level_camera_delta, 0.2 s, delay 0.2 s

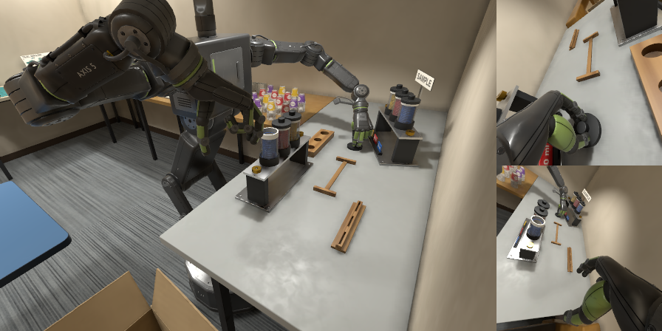R -46 208 421, -1 100 0, 89 1 46, 77, tips 15 1 124, 24 92 125, 6 93 126, -10 40 66, -21 39 59. L 458 547 1034, 1 100 0, 10 0 99, 20, tips 15 -22 124, 24 -55 126, 7 -59 125, -10 -40 66, -21 -40 59. Base. Camera 573, -3 53 85, 100 6 0

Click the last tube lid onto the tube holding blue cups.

R500500500500500500499t500500500i500500500m500500500r500500500l500500500 L494454496500502500480t503472492i497512494m499512494r500500497l500500498 B500500500
